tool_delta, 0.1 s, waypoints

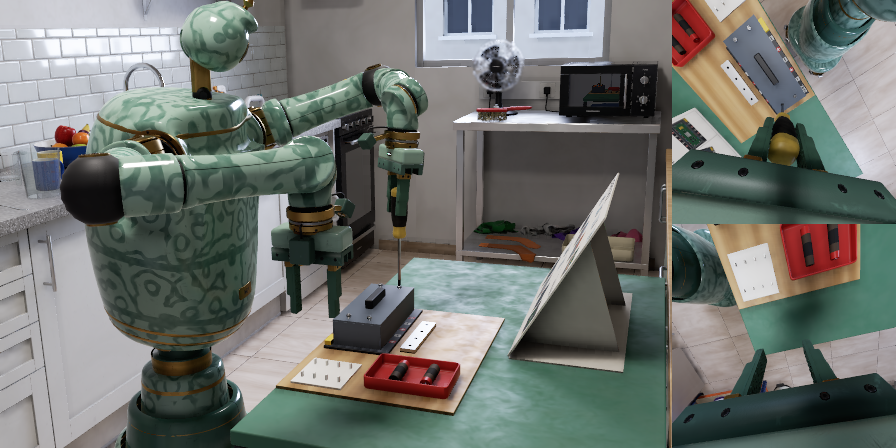R -44 393 1094, 1 100 1, 92 0 -38, 50. L 109 339 1502, -9 100 -4, -35 1 94, 29. Base. Camera 568, -1 24 97, 100 3 0

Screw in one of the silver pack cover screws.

R500500500 L499502501497499536490 B500500500
